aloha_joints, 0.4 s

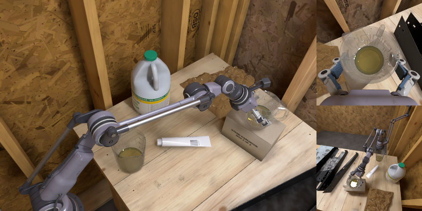R joints 54 44 95 -20 46 -152, 401 -654 182, 20 -70 -68, -96 -27 0, 106. Camera -277 -360 983, 63 7 -77, 13 -99 1
[0.944, 0.760, 1.652, -0.350, 0.811, -2.648, 1.00]

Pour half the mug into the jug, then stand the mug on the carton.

[0.933, 0.690, 1.644, -0.359, 0.815, -2.634, 1.00]
